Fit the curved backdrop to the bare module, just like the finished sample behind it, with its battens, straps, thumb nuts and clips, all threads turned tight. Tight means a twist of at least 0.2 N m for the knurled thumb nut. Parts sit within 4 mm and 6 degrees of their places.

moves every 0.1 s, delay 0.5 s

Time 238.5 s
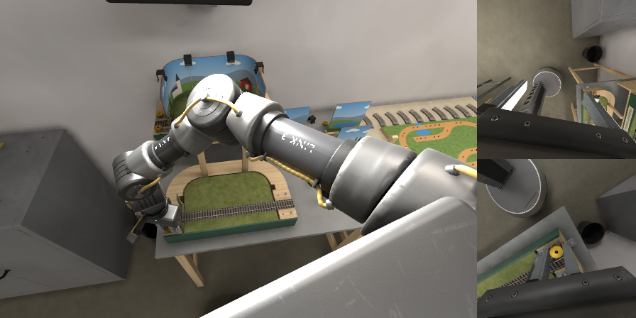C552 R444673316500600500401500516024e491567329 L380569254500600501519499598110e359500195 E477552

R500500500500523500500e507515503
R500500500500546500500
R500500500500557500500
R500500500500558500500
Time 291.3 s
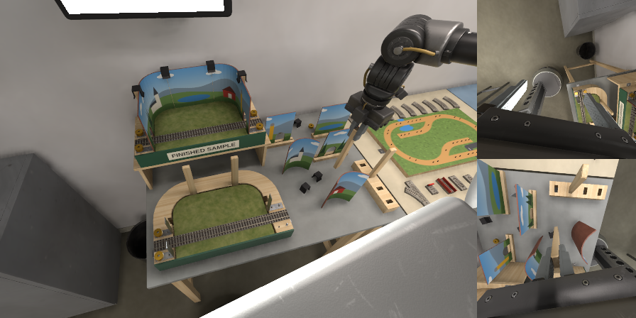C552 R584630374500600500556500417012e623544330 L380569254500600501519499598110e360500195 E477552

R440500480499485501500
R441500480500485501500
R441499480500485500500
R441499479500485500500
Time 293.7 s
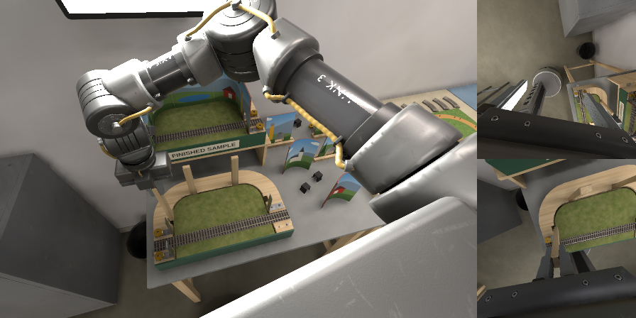C552 R445632323500600500597500525012e501538337 L381569254500600501519499598110e360500195 E477552

hold
hold
R500501500
R500503501
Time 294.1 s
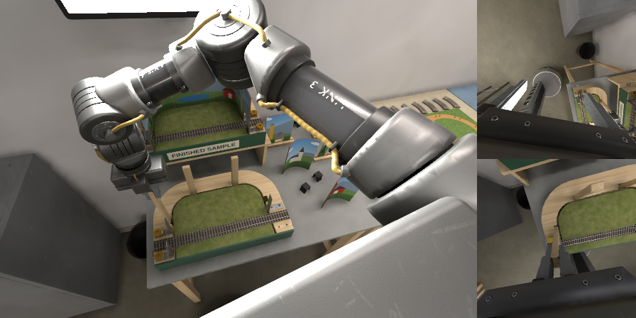C552 R443634323500600500596500527012e498540335 L380569254500600501519499598110e360500195 E477552

R500505502499500500500
R500506501
R501506500
R501506500
R500505500
R500505499
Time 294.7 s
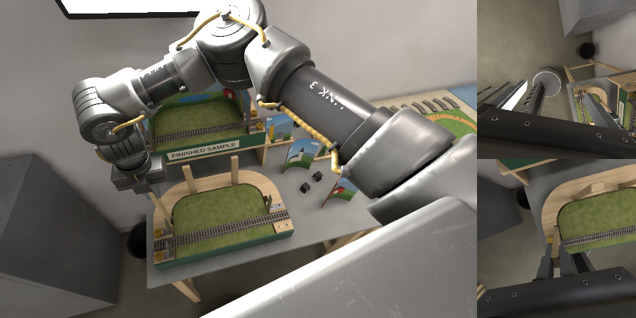C552 R443634323500600500596500527012e498540335 L380569254500600501519499598110e360500195 E477552

R500506499
R500506500
R500505500
R501505500
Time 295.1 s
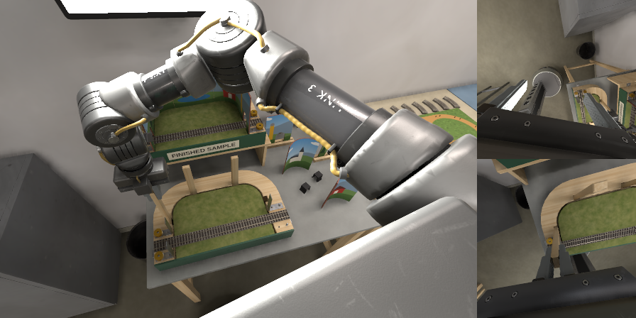C552 R443637323500600499596500527012e498542335 L380569254500600501519499598110e360500195 E477552

R501506500
R500506500
R500506500
R500506500
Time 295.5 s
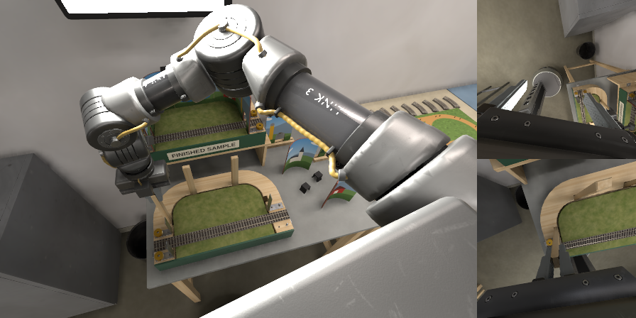C552 R443639323500600499596500527012e497544335 L380569254500600501519499598110e360500195 E477552

R501506500
R501505500
R501505500
R500506500
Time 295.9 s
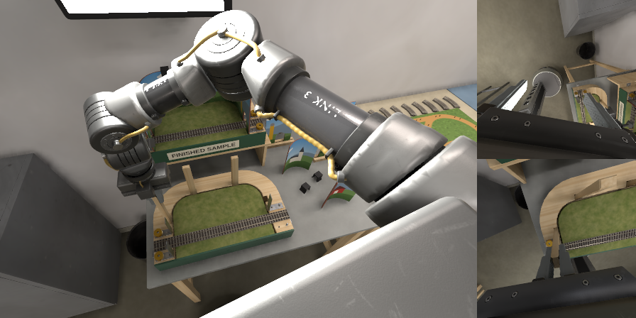C552 R443642323500600499596500527012e497546335 L380569254500600501519499598110e360500195 E477552

R500506500
R500505500
R500505500
hold
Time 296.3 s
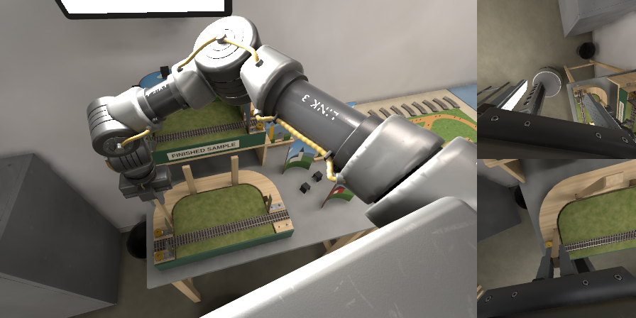C552 R443644323500600499596500527012e497548334 L380569254500600501519499598110e360500195 E477552

hold
hold
R500502500
R500504500
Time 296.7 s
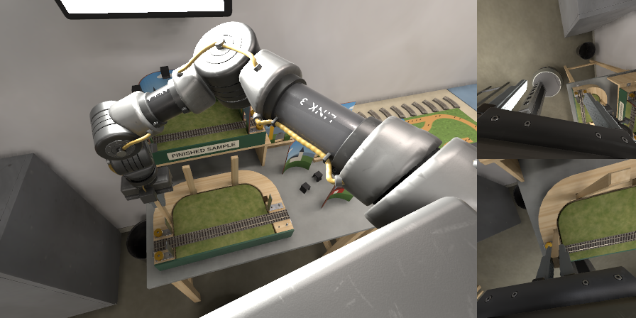C552 R443647323500600499596500527012e496549334 L380569254500600501519499598110e360500195 E477552

R500500500
hold
hold
hold
hold
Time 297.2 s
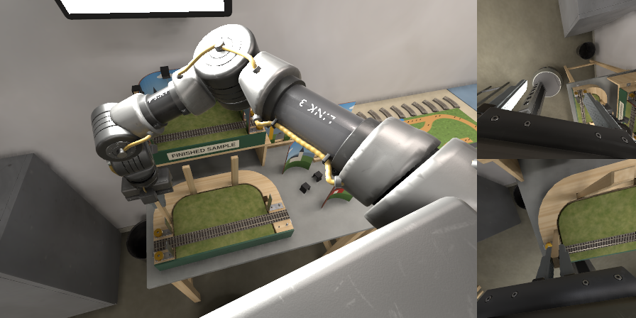C552 R443648323500600499596500527012e496550334 L380569254500600501519499598110e360500195 E477552

hold
R501500499500500500515
hold
hold
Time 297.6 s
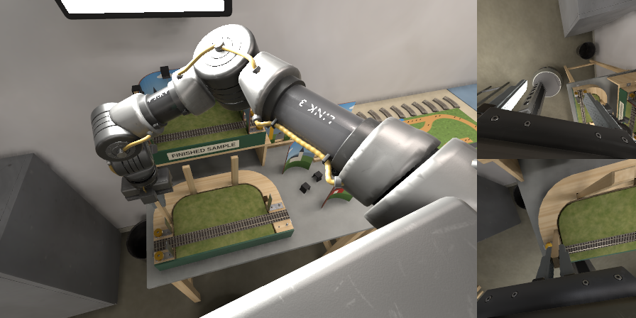C552 R443648323500600499596500527012e496550334 L381569254500600501519499598110e360500195 E477552

R500500500
hold
hold
hold
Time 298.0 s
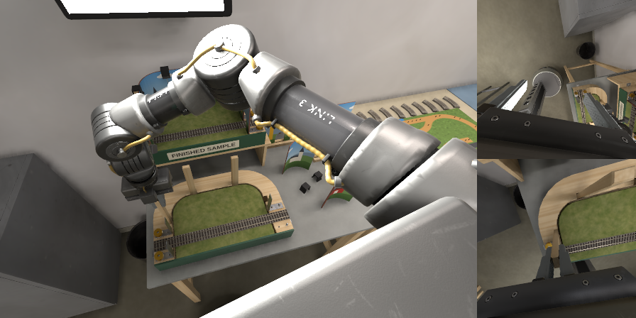C552 R443648323500600499596500527012e496550334 L380569254500600501519499598110e360500195 E477552

hold
hold
hold
hold
